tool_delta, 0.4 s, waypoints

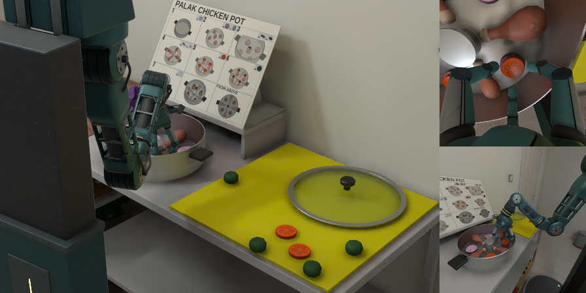R -173 922 1739, 2 100 -9, 16 -10 -98, 56, tips 0 -37 152, 32 18 152, -31 18 152. Base. Camera 978, 0 46 89, 100 -1 0

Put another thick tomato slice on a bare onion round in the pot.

R535541451501500503505t500497500i502501500m497502500
